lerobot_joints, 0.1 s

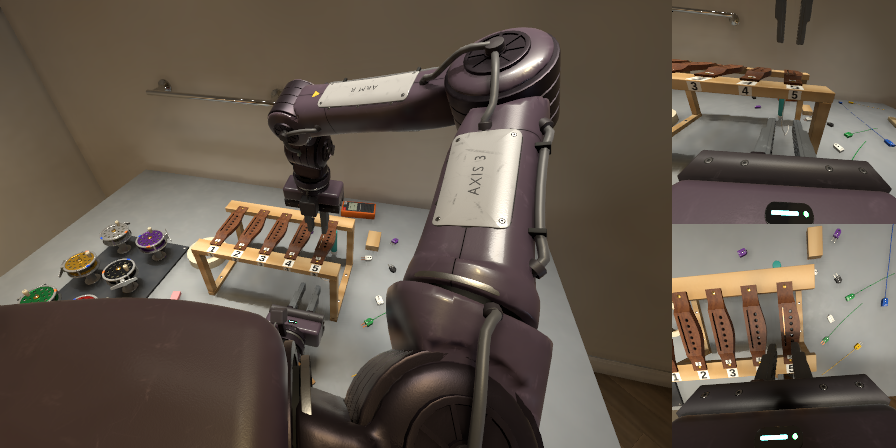R joints 120 30 -125 92 -68 17 170, 556 -189 237, 13 -5 -99, -36 -93 0, 20. L joints 37 2 -108 78 72 -34 32, 478 -159 118, 93 -36 -8, -36 -93 0, 24. Torso joints 751. Base. Camera 11 -161 701, 76 -9 -64, -12 -99 0
{"right_j1.pos": 119.7, "right_j2.pos": 29.9, "right_j3.pos": -125.1, "right_j4.pos": 92.4, "right_j5.pos": -68.4, "right_j6.pos": 16.5, "right_j7.pos": 170.3, "right_grip.pos": 18, "left_j1.pos": 36.6, "left_j2.pos": 2.2, "left_j3.pos": -108.1, "left_j4.pos": 78.2, "left_j5.pos": 71.5, "left_j6.pos": -33.9, "left_j7.pos": 32.3, "left_grip.pos": 22, "t1.pos": 751.1, "forward.pos": 0.0, "left.pos": 0.0, "turn_left.pos": 0.0}

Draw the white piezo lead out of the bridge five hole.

{"right_j1.pos": 119.7, "right_j2.pos": 29.9, "right_j3.pos": -125.1, "right_j4.pos": 92.4, "right_j5.pos": -68.4, "right_j6.pos": 16.5, "right_j7.pos": 170.3, "right_grip.pos": 18, "left_j1.pos": 37.4, "left_j2.pos": 0.5, "left_j3.pos": -105.3, "left_j4.pos": 73.5, "left_j5.pos": 66.3, "left_j6.pos": -33.3, "left_j7.pos": 36.2, "left_grip.pos": 22, "t1.pos": 751.1, "forward.pos": -0.1, "left.pos": 0.1, "turn_left.pos": 0.0}
